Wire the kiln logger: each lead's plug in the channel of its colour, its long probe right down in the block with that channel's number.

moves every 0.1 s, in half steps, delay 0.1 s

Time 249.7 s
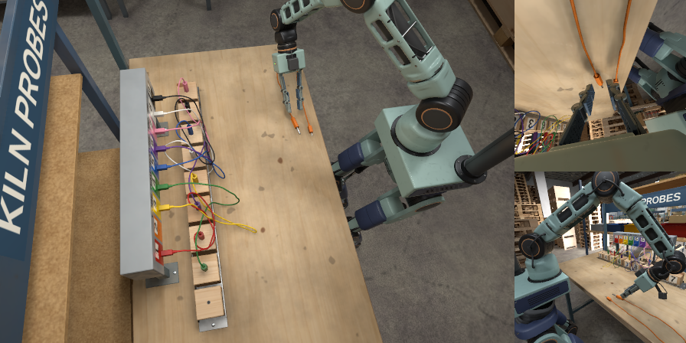C565 R546737424519577439595500530030e568618421

R505538468500494500500
R503534482
R502524492
R502514496
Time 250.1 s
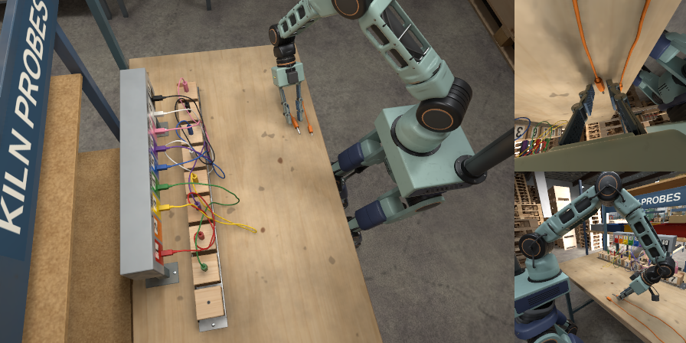C565 R547745418521577439594500533030e565621419

R500506500
hold
hold
R500506500500500500490
R500506500500500500490
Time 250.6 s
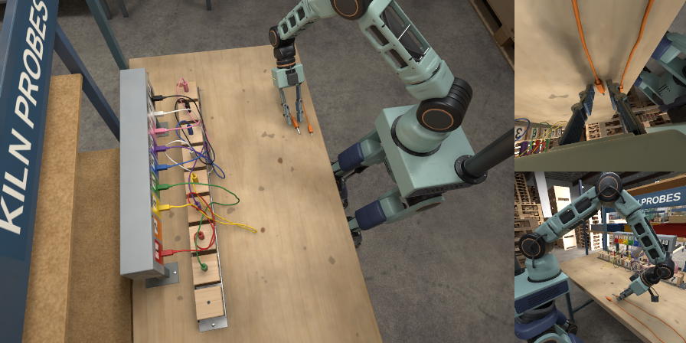C565 R547745418521576439594500533030e564622420

R500506500502500500490
R500504500502500500478
R500504500
hold
